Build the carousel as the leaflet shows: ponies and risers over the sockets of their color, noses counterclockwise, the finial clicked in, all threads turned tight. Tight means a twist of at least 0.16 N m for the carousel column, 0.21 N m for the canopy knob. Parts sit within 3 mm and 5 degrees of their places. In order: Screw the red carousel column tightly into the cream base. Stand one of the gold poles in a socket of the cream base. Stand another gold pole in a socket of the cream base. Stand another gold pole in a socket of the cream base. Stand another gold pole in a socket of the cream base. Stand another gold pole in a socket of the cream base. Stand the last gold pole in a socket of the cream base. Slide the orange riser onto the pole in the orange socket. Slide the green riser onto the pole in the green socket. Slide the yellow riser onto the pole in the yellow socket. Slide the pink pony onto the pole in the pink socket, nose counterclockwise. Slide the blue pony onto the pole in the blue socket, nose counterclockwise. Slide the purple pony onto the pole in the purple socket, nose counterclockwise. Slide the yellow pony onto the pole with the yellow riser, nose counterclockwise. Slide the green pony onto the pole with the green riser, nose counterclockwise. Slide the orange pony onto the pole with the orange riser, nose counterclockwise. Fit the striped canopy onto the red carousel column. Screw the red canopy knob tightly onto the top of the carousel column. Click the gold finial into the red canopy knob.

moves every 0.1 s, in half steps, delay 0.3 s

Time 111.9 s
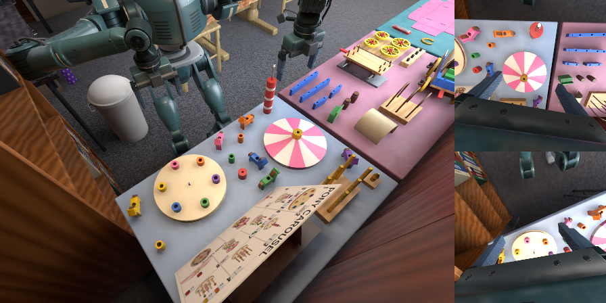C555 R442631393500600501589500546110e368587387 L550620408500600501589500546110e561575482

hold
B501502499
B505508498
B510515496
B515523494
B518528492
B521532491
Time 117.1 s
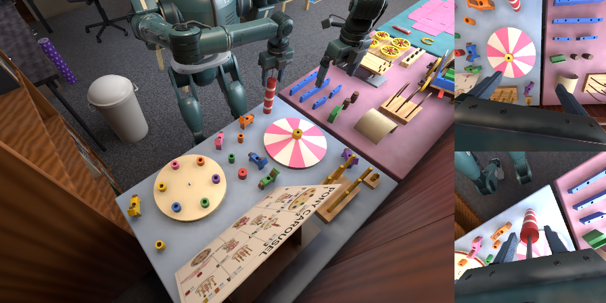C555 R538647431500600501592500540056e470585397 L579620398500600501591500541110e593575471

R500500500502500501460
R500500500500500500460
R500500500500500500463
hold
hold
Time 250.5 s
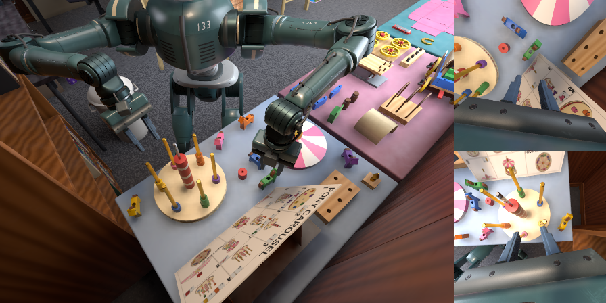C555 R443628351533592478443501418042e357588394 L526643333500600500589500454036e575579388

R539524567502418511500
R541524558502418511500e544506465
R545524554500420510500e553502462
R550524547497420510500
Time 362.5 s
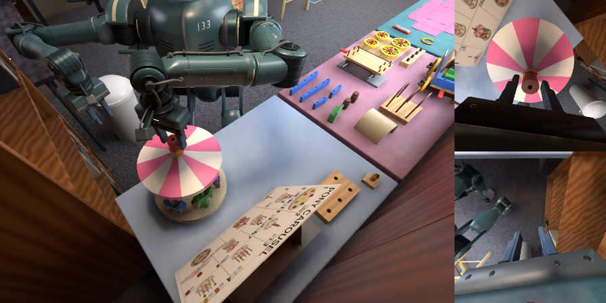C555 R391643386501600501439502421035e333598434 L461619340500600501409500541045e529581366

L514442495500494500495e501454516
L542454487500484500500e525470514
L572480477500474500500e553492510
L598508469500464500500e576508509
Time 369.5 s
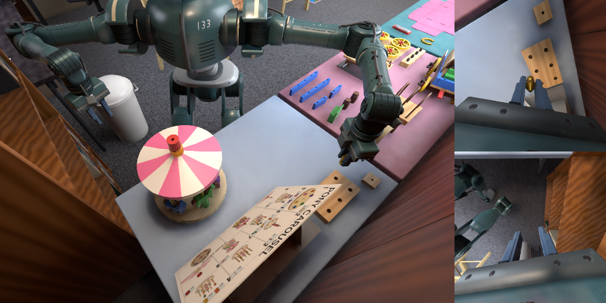C555 R391643386501600501439502421035e333598434 L577646341501600501505500400018e595596414

L377454497500490500500
L380456497500490500500
L380454497499490502500e450464440
L380454497500490503500e443460440
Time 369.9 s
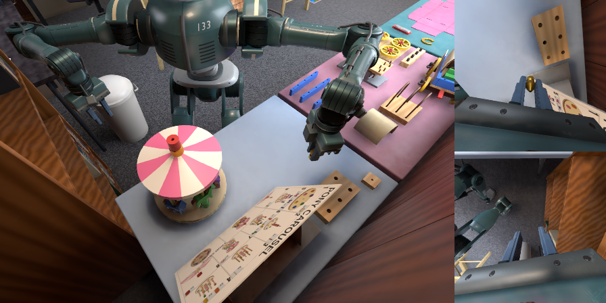C555 R391643386501600501439502421035e333598434 L548635341501600501512501401018e588591400

L380454497500490503500e435458441
L380456497500490500500
L378454499500490500500
L378454499500490500500
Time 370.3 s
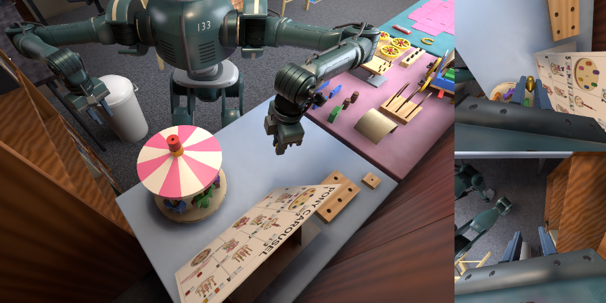C555 R391643386501600501439502421035e333598434 L523625340500600501520501402018e576583387

L380454497499490502500
L380454497499490502500e402462464
L381454498500492503500e396460472
L384456498500492500500e393464479
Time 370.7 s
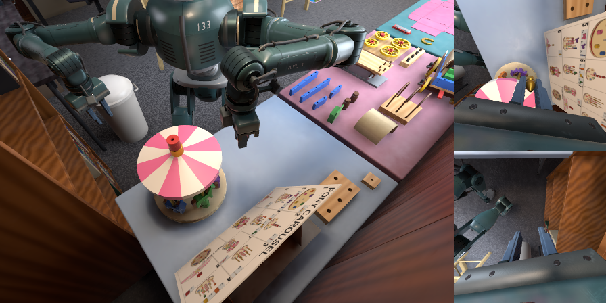C555 R391643386501600501439502421035e333598434 L501617340501600501526501403018e562577378

L388460499500492500500e392472487
L400468500e400478493
L418482499499498502500
L451500498
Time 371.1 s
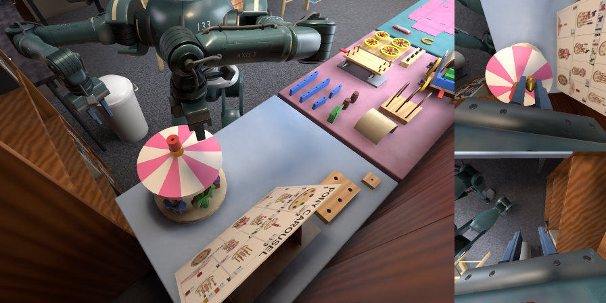C555 R391643386501600501439502421035e333598434 L476607339500600501532501405018e541570372

R500500500 L480514497
L496514499
L500508500
hold
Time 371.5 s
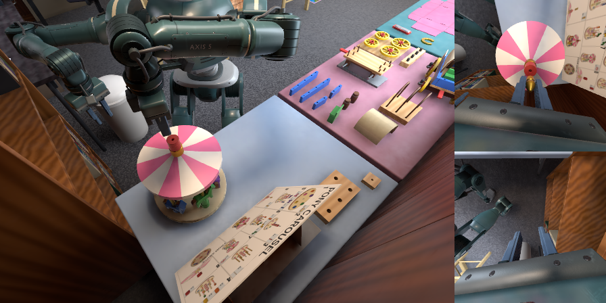C555 R390643386501600501439502421035e333598434 L458604339500600501535501406018e524567371

hold
L500500500
hold
hold
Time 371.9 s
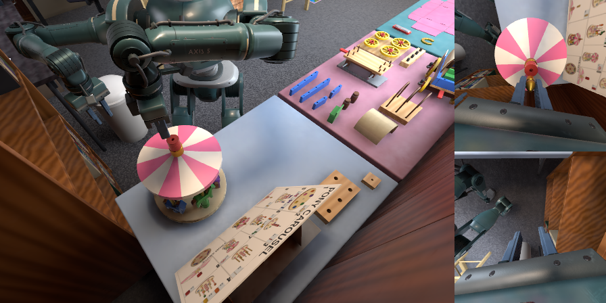C555 R390643386501600501439502421035e333598434 L458605338500600501534501406018e524568370

L508502503
L514506505
L514508505
L509510504
L505512504
L503512500
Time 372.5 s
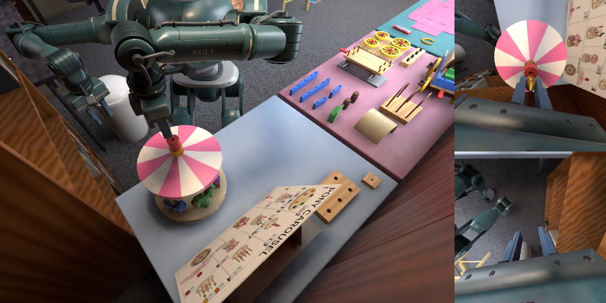C555 R391643386501600501439502421035e333598434 L460606339500600501534501406018e526568370

L501512498
L500512500
L500512500
L500510500
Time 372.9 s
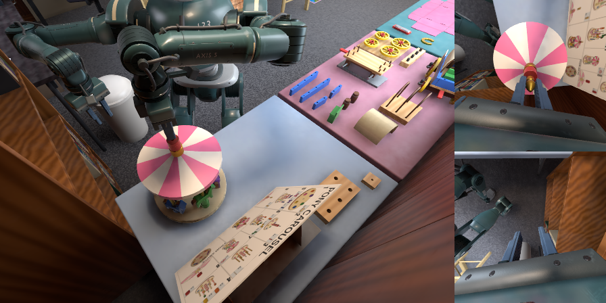C555 R390643386501600501439502421035e333598434 L461609340500600501534501406018e528570370

L500506500
hold
hold
L500504500500500500511
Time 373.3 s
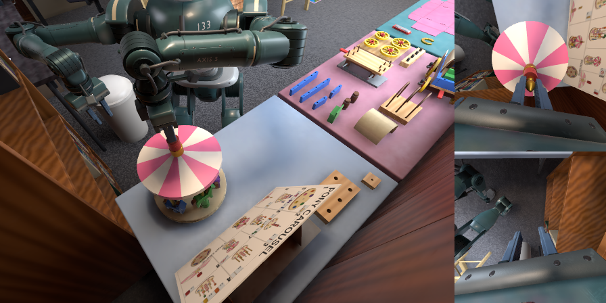C555 R390643386501600501439502421035e333598434 L461610340500600500534500406018e528570369

hold
hold
hold
L500494500
L500486500
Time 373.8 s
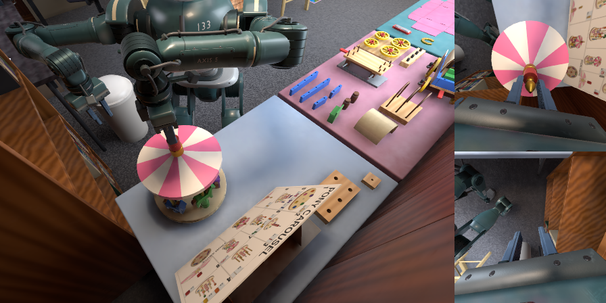C555 R390643386501600501439502421035e333598434 L461611340500600500534500406029e528571369

L500474500
L499460502
L499458502e486474509
L500466500
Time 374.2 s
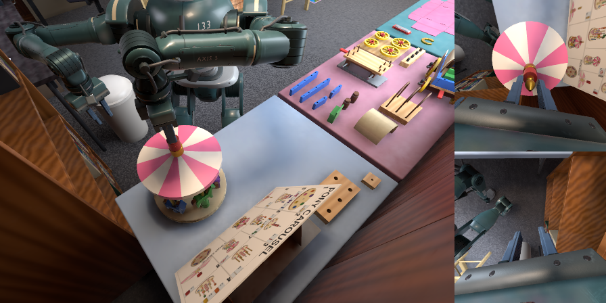C555 R390643386501600501439502421035e333598434 L461608340500600501534501406029e528570370

L501480498
hold
hold
hold
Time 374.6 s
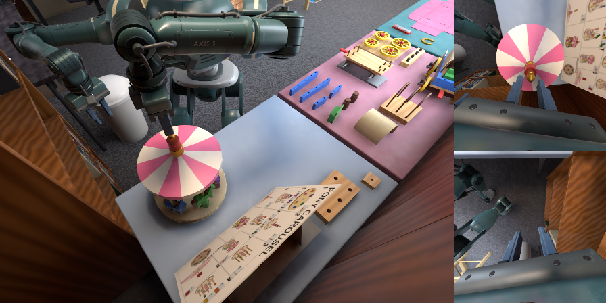C555 R390643386501600501439502421035e333598434 L461601340500600500534500406029e526566371

L499500502501500498471
hold
L500500500500500500500
hold
hold
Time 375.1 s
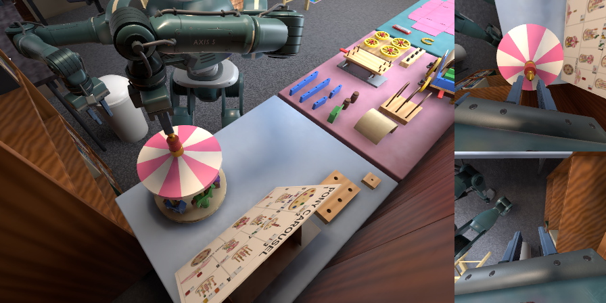C555 R390643386501600501439502421035e333598434 L461601340501600501534501406020e525566371

hold
L500504497
L502508494
L502514494
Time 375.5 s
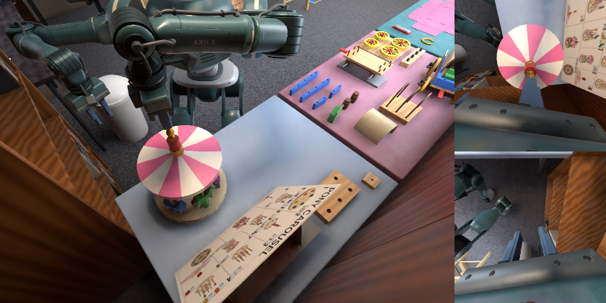C555 R390643386501600501439502421035e333598434 L461601340500600501534501406000e526566371

L501518496
L501522498
L501530498
L501532498
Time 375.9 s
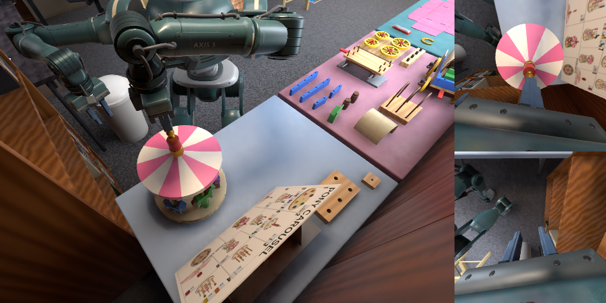C555 R390643386501600501439502421035e333598434 L461602339500600500534501406000e526567371

L500532497
hold
hold
hold
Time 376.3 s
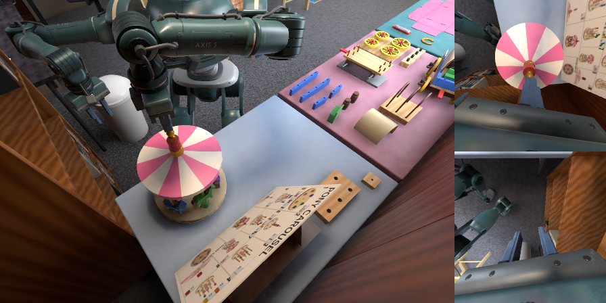C555 R390643386501600501439502421035e333598434 L461602339499600500535500406000e527567371

L501522498
L501512498
L501504498
L500496500501500498529
L500494503
